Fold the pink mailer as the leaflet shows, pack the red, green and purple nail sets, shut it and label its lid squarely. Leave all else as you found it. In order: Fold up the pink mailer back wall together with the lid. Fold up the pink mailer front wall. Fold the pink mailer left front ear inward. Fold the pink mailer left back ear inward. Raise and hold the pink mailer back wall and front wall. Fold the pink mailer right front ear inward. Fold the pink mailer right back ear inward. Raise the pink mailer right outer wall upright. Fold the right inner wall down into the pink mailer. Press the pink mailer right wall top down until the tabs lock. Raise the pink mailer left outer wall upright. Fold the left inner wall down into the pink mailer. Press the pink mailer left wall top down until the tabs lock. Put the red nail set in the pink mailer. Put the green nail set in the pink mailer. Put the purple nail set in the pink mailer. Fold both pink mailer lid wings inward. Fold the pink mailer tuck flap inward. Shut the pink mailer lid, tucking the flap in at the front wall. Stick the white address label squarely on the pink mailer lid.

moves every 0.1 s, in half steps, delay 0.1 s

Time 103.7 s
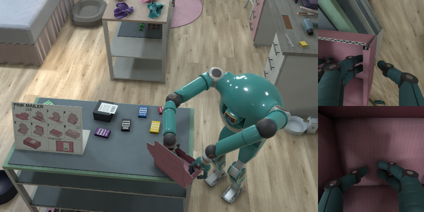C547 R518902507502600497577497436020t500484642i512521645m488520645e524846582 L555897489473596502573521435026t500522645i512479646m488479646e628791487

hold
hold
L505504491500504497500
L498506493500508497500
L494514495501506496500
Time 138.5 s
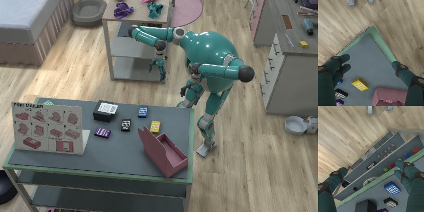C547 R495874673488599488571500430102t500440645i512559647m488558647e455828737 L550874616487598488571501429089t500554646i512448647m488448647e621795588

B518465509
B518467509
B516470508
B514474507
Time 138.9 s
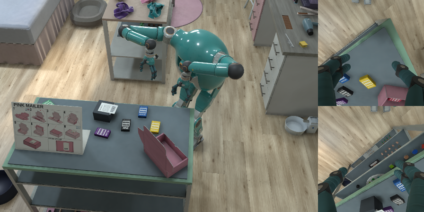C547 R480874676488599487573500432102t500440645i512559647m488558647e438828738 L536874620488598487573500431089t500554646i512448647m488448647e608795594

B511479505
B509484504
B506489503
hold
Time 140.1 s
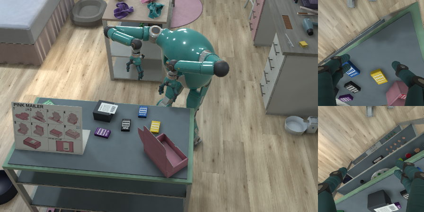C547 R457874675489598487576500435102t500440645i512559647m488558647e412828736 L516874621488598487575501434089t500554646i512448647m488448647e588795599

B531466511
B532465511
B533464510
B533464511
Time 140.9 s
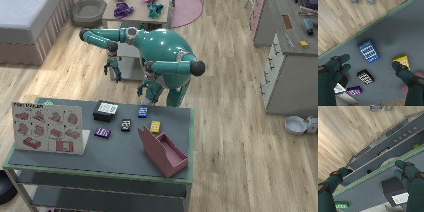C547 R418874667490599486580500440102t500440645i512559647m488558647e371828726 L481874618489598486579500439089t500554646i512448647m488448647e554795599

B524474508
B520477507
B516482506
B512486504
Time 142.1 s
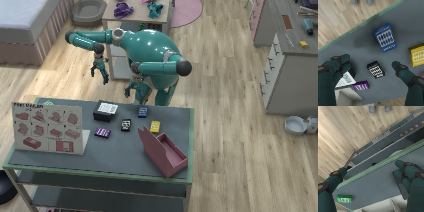C547 R399874662490599486582500442102t500440645i512559647m488558647e349828719 L463874615489598486581500442089t500554646i512448647m488448647e537795599

B508488501
B513481502
B515480502
B511485501
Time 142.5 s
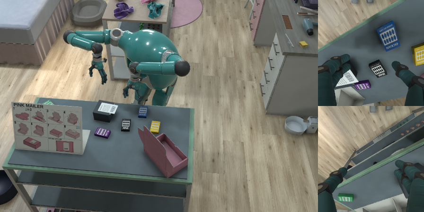C547 R394874662490598486582500442102t500440645i512559647m488558647e344828719 L458874615489598486581501442089t500554646i512448647m488448647e532795599

hold
hold
hold
hold
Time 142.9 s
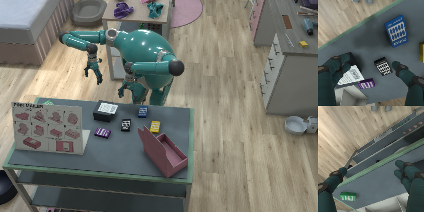C547 R389874662490599486582500443102t500440645i512559647m488558647e339828719 L453874615490598486582500442089t500554646i512448647m488448647e527795599

hold
hold
hold
hold
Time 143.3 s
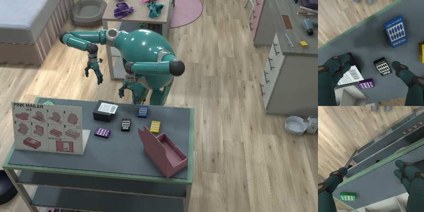C547 R389874662490599486582500443102t500440645i512559647m488558647e340828719 L453874615489598486582500442089t500554646i512448647m488448647e528795599

hold
R492502496m500501500
R459506477500502500500t500495500i500505500m500506500
R422512460502506499500
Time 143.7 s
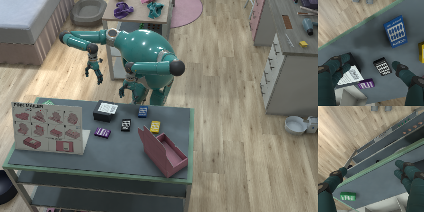C547 R389874662490599486582500443102t500440645i512559647m488558647e339828719 L453874615489598486582500442089t500554646i512448647m488448647e528795599

R402516449502506499500
R401518447502506499500i500502500
R401516447502506499500
R401516447500506500500
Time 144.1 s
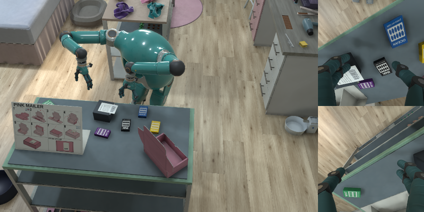C547 R370877652491599488579500439112t500435645i512563647m488564647e338832723 L453874615489598486582500442089t500554646i512448647m488448647e528795599

R401516447500506500500
R401516447500506500500e504506478
R400516446500506500500
R403514446500506500500
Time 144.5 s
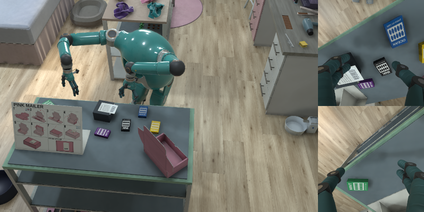C547 R348881641491599490577500436112t500435645i512564647m488564647e339835719 L453874615489598486582500442089t500554646i512448647m488448647e528795599

R403516446500506500500
R405514445
R412514449498504501500
R418512453500506500500
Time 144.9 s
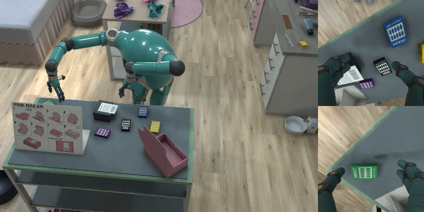C547 R327884630492599491574500433112t500435645i512564647m488564647e342837708 L453874615489598486582500442089t500554646i512448647m488448647e528795599

R438508465
R473504482
hold
hold
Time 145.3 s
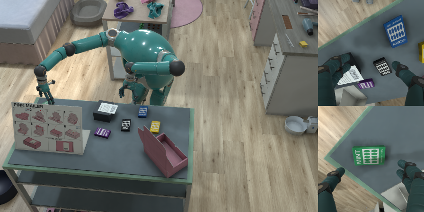C547 R314887623492599492572500431112t500435645i512564647m488564647e347837696 L453874615489598486582500442089t500554646i512448647m488448647e528795599

hold
R502530503498502501500t500507500i500495500m500496499
R503560510
R501558512500502500500i500495500m500496500
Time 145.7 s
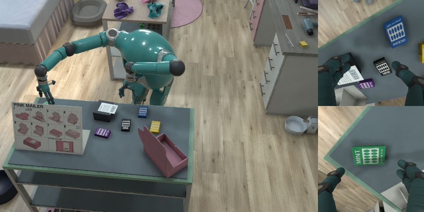C547 R314889623491599491572500430110t500436645i512563647m488563647e346839697 L454874615489598486582500442089t500554646i512448647m488448647e528795599

R501538504i500495500m500495500e496512505
R502530499i500495500m500494500
R500526500t500501500i500495500
R500516500t500502500i500495500m500495500
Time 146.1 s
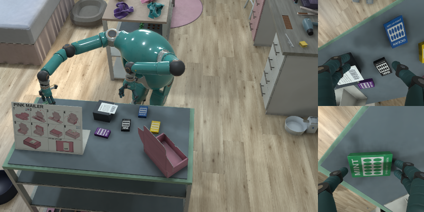C547 R314899624491599491571500430098t500442645i512557647m488556647e345843700 L454874615489598486582500442089t500554646i512448647m488448647e528795599

Rt500503500i500495500m500494500
R500500500t500504500i500495500m500494500
Rt500504500i500495500m500494500
Rt500499500i500495500m500499500
Rt500502500i500498500m500498500
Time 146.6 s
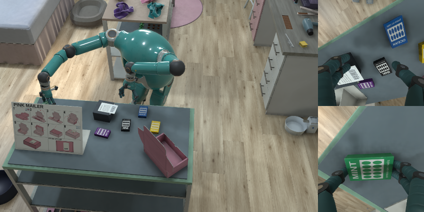C547 R314901624491599491571500430089t500444645i512550646m488550646e345844700 L454874615489598486582500442089t500554646i512448647m488448647e528795599

Rt500506501i500497501m500496501
Rt500511501i500495500m500493500
Ri500494500m500493500
Rt500511500i500492500m500491500
R502492499i500492500 L495500493500502500500t500495500i500503500m500503500
R508450504 L474496467500516500500i500504500m500504500
R520408511 L453494438499532498500
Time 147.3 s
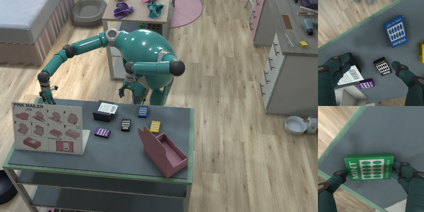C547 R314901624491599491571500430086t500446645i512549647m488549647e345844700 L453874614489598486581500442088t500553646i512448647m488448647e528795599

R552416525500496500500 L444494425500538497500t500493500i500504500m500504500
R582450540500494500500 L444494425500538497500t500500499i500501500m500501500e465512488
R600472551498494501500 L442494426499540498500t500496500i500505500m500506500e463512489
R608478556498494501500e482484564 L441496424499542498500t500503500i500500499m500500499e455518488
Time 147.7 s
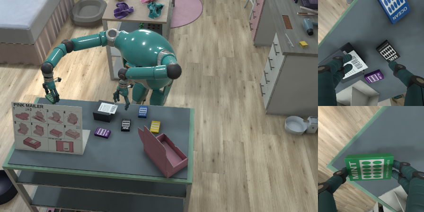C547 R325885629491599490573500432086t500446645i512549647m488549647e342837708 L442873600488599490564500423077t500546646i512452647m488452647e522799596

R614484557500492500500e487482551 L441506424499544498500t500502500i500499500m500499500e452526485
R614484554500492500500 L442512426499548498500i500498500e446530487
R614486557500492500500 L447522432499550498500e445534488
R611484556500494500500 L451526442499548498500e444534491
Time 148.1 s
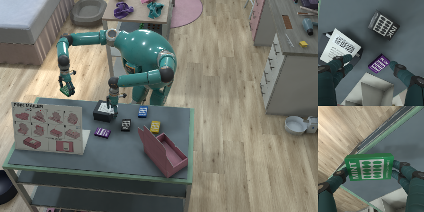C547 R349880641489599488576500436086t500446645i512549647m488549647e339834720 L429874584487599495535500406079t500549645i512452647m488452647e511804593

R614482557499494498500 L457534450499548498500
R615482555499492498500 L462544453499550498500
R615484555500492500500 L464550457499550498500
R611484553500492500500 L467546460497548500500
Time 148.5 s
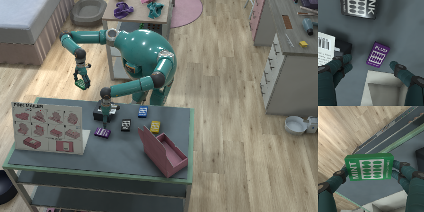C547 R373876653489598486580500440086t500446645i512549647m488549647e338831723 L419881572488599501499500400080t500549645i512452647m488452647e498813591

R577488536 L477530475498534501500
L493512490
R506500501
hold
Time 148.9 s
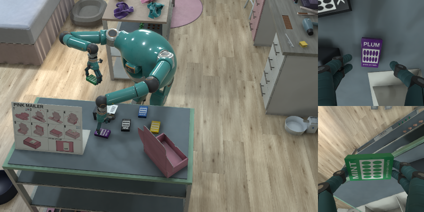C547 R389873661489598485582500442086t500446645i512549647m488549647e340829718 L414888567488599504475500403080t500549645i512452647m488452647e491821591

L500500500
hold
L498512501t500494500i500505500m500504500
L492540503500504500500
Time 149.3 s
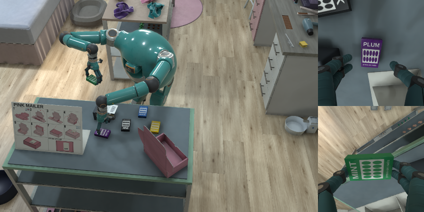C547 R389874661490598485582500442086t500446645i512549647m488549647e340829718 L415888567488599503475500403080t500549645i512452647m488452647e491820591

L491558504m500504500e484524499
L494552502500502500500t500497500i500505500m500505500
L496536501t500496500i500505500m500505500
L500528500t500496500i500505500m500505500
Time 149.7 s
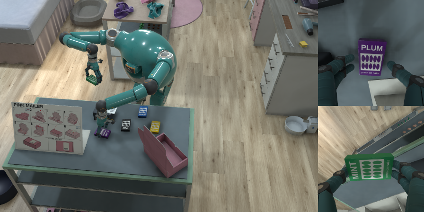C547 R389874661490598486582500442086t500446645i512549647m488549647e340830717 L413899567488599504473500404068t500543645i512458647m488457647e489825591

L500522500t500495500i500505500m500505500
L500514500t500495500i500505500m500505500
R500500500 L500508500t500495500i500505500m500505500
Lt500495500m500505500
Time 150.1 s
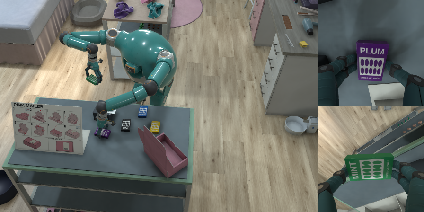C547 R389874661490598485582500442086t500446645i512549647m488549647e340829718 L413901568488599504473500404058t500537645i512462646m488463647e489827591

Lt500495500i500505500m500505500
Lt500501500m500501500
Lt500501500
Li500500501
Lt500495499i500502500m500503499
Lt500492499i500505500m500506499
Lt500490499i500508500m500508499
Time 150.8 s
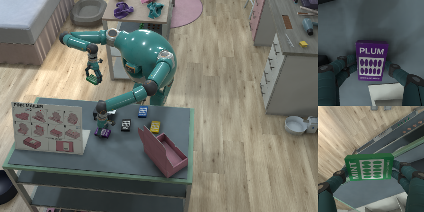C547 R389874661490598485582500442086t500446645i512549647m488549647e340829718 L413902568488599504473501404055t500536645i512462646m488465647e489827591

hold
Li500509500m500510499
L500488497t500492498m500511498
L504442499498496501500
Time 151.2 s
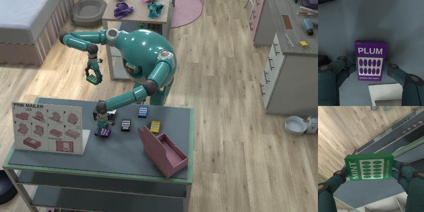C547 R389874661490598485582500442086t500446645i512549647m488549647e340829718 L413902568489599504473501404052t500533645i512463646m488464647e489827591

L520402503498486501500e531438502
L549400510498468501500e562428500
L570420516500452503500e586436497
L582438523500444503500e596444503
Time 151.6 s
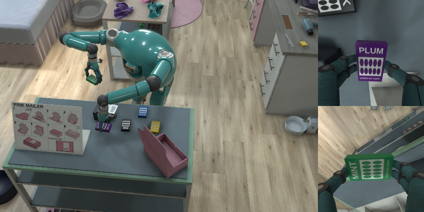C547 R389874661490598485582500442086t500446645i512549647m488549647e340829718 L418885568488599501485499401051t500534645i512465647m488466647e496817591

L581450531500442503500e593450510
L578466550501442502500e587466512
L569466569501442502500e579464518
L563484588501442502500e566468520
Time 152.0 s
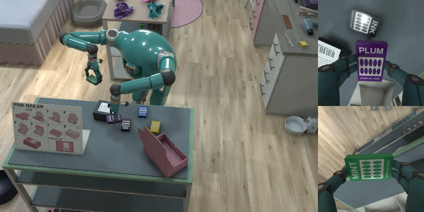C547 R389874661490598485582500442086t500446645i512549647m488549647e340829717 L435874575486599494527498404051t500534645i512465647m488466647e517806593

L555496601501444502500e551472520
L546504610501448502500e534478517
L541508613503452500500e519480513
L540508611503454500500e506476513
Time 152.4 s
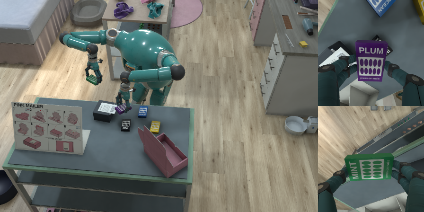C547 R389874661490598486582500442086t500446645i512549647m488549647e340830718 L448872596488599488563499423051t500534645i512465647m488466647e528800597

L534508596501460502500e498476511
L520506552501478502500
hold
L499500498
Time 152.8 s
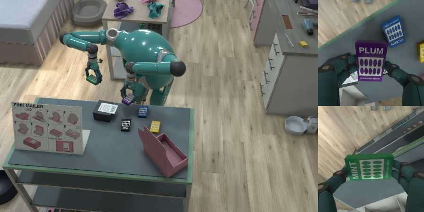C547 R389874661490598486582500442086t500446645i512549647m488549647e340829718 L455874615490598485582500442051t500534645i512465647m488466647e529796599

L499500498502500499500
B499501500
B497504499
B493509498
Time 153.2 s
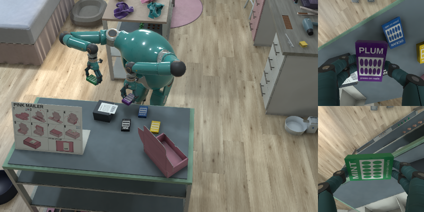C547 R389874661490598485582500442086t500446645i512549647m488549647e340829718 L455874615490598486582500443051t500534645i512465647m488466647e529796599

B488514497
B483519496
B480523495
B477527494
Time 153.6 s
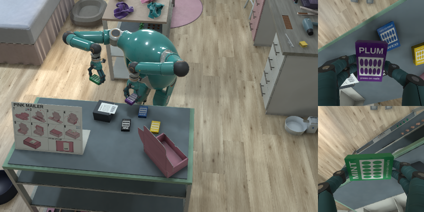C547 R396874662490598486581500442086t500446645i512549647m488549647e347829719 L461874615490599486581500442051t500534645i512465647m488466647e535796599

Lt500490498i500505499m500509499 B474530493
B472533492
B470535492
B469536491
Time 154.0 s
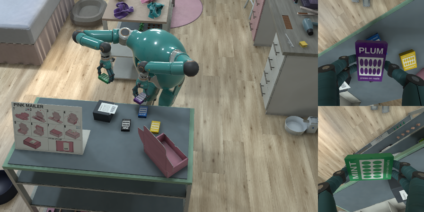C547 R412874665490598486580500440086t500446645i512549647m488549647e364829724 L476874617490598486580500440051t500534645i512465646m488466647e550796600

B468537491
L500500500 B469537492
B469536492
B471534492
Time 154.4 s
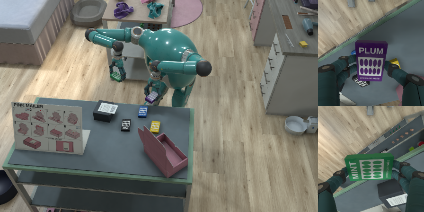C547 R432874669489598486578500438086t500446645i512549647m488549647e385829728 L495874619489598486578500438051t500533645i512465646m488466647e568796600

B473532492
B476529493
B478525494
B481521496
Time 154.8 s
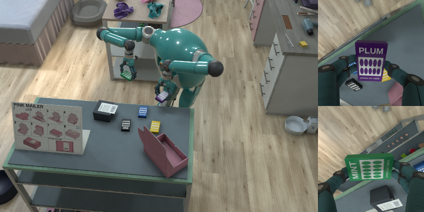C547 R449874672489598486577500436086t500446645i512549647m488549647e404829732 L511874620489598486577500436051t500533645i512465646m488466647e583796599

B485517497
B490512497
B495506498
B498502499
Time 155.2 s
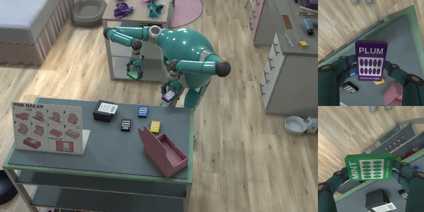C547 R459873673488598486576500435086t500446645i512549647m488549647e414829734 L520873621489598487576500435051t500533645i512465646m488466647e592796599

B498503499
B497508499
B494513498
B492517497
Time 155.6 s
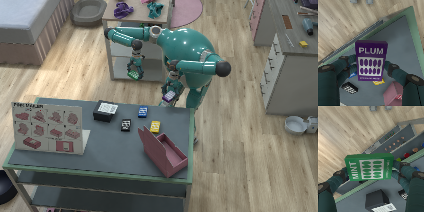C547 R460874673489598486576500435086t500446645i512549647m488549647e417829734 L521874621489598487576500435051t500533645i512465646m488466647e594796598

B490521496
B488525495
B487528495
B486531495
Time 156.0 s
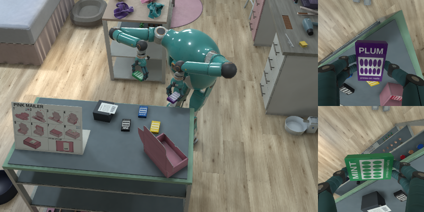C547 R469874671489598487575500434086t500446645i512549647m488549647e426829733 L529874619489598487575500434051t500533645i512465646m488466647e602796595

B484534494
B484535493
B483536493
B483537493
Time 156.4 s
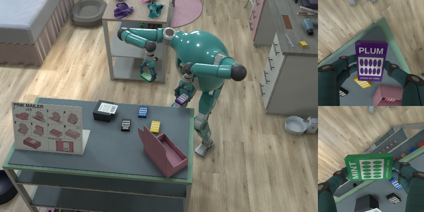C547 R484874668488598487574500433086t500446645i512549647m488549647e442829731 L543874615489598487574500433051t500533645i512465646m488466647e615796590

B482538493
B483537493
B483536493
B484535494
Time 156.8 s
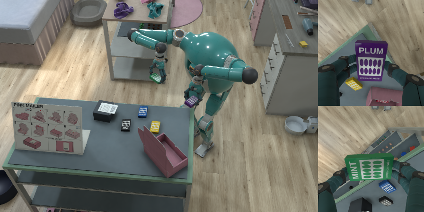C547 R500874665488598487573500431086t500446645i512549647m488549647e459829728 L558874610488598487573500431051t500533645i512465646m488466647e629796584

B485533494
B486530494
B487527495
B489524496
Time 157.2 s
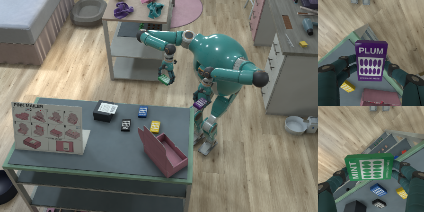C547 R514874661488598487571500430086t500446645i512549647m488549647e475829726 L572874605488598488571500430051t500533645i512465646m488466647e642796578

B490521496
B492517497
B495512498
B497507499
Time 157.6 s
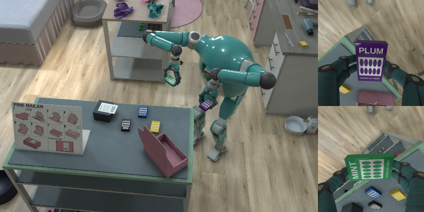C547 R524874659487598488570500429086t500446645i512549647m488549647e485829724 L580874602488598488570500429051t500533645i512465646m488466647e650796574

hold
B500502499
B501506499
B502511498
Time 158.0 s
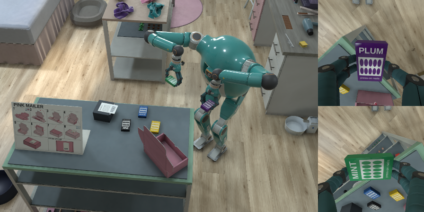C547 R525874659488598487570500429086t500446645i512549647m488549647e487829723 L582874602488598488570500429051t500533645i512465646m488466647e652796573

B504515497
B505520496
B505523496
B506527495
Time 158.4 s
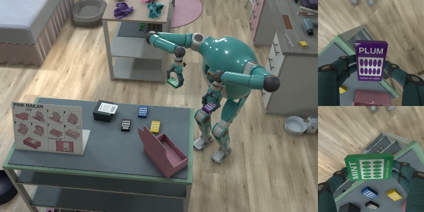C547 R528874654488598487570500428086t500446645i512549647m488549647e490829719 L584874597488598488570500428051t500533645i512465646m488466647e654796567

B507530495
B508532494
B508534494
B508536493
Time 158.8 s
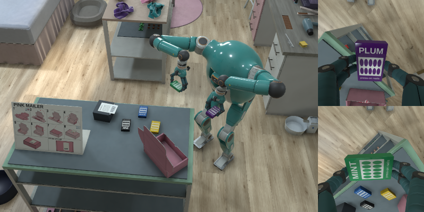C547 R534874644487598488569500427086t500446645i512549647m488549647e497829710 L589874586488598488569500427051t500533645i512465646m488466647e659796556

B509537493
B509538493
B509538493
B509537493
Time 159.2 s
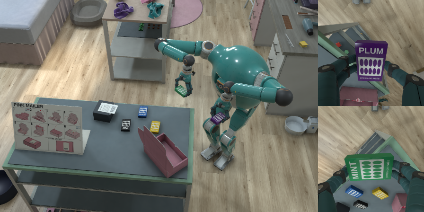C547 R542874632487598488567500426086t500446645i512549647m488549647e506829698 L596874572487598488567500426051t500533645i512465646m488466647e664796541

B509536493
B508534494
B507532494
B507530495
